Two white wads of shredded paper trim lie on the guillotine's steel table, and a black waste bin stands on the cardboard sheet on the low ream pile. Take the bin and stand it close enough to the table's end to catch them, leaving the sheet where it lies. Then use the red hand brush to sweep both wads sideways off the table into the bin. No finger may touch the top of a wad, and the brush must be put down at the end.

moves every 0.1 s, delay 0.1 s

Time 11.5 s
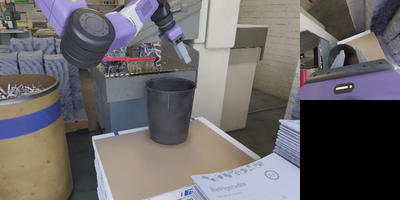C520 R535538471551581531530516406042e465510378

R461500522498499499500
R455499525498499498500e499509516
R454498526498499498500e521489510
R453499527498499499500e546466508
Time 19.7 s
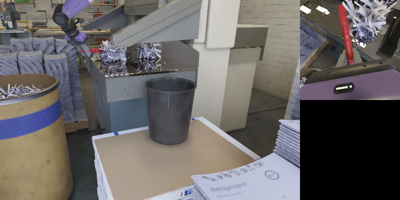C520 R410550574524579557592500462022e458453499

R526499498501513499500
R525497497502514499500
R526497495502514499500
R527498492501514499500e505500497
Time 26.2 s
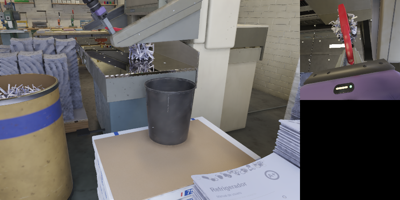C520 R445520583546584530554500416022e463442497

R483499476
R489500483499500502500
R494500491
hold
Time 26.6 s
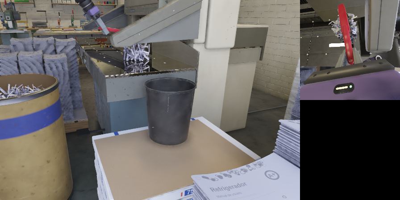C520 R439520574546584530554500416022e466441496

R499499498
R499499498
hold
R499494499
R499485499
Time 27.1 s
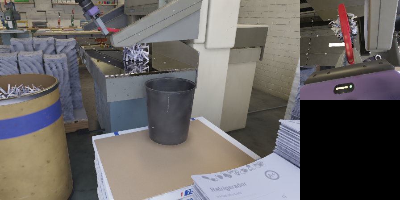C520 R439520574545584529554500416022e466441496

R498478505500500500500
R494476515502498497500
R486484527503496495500
R481496537504495495500
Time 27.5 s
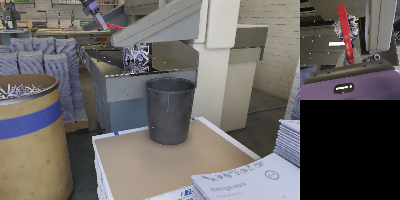C520 R437513577544585529555500416022e464438497

R479508542504494495500
R480514542504494495500
R484523535504496496500
R490534526
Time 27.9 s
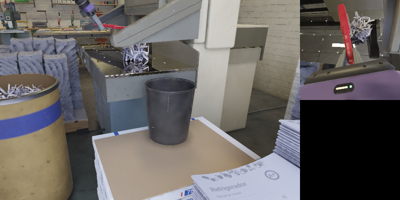C520 R428516595546581536562499421022e448441505

R496543518502501498500
R500546511502502498500
R502545506502503498500
R503541504502503499500
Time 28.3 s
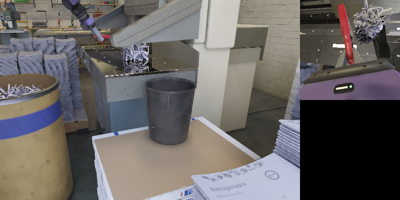C520 R425535604548580536561499421022e434454509

R503532503502502499500
R503521501502502499500
R505511495
R510503487501501499500
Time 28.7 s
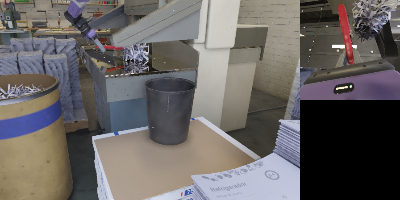C520 R426550606549579535558500419022e425464508

R516499484501504499500
R518497485500508499500
R520497485500511499500
R521497482501513499500
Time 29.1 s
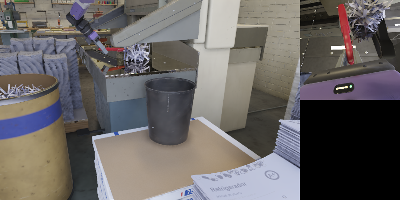C520 R432551600552579532553500415022e432464507

R521498475501511499500
R521497468500508499500
R520497464500505499500
R518498463500503499500
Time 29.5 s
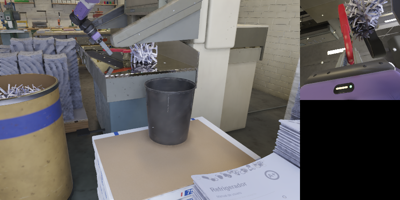C520 R442551589556579523538500408022e441464504

R516498462
R515498461e535493485
R515498460e533493484
R515498460e531495482
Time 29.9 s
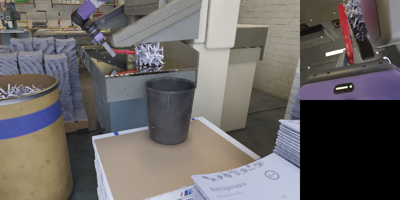C520 R449551573557579522536500407022e458461498

R514498461500500499500e529495481
R514498462500499499500
R514498462
R514498461500499499500
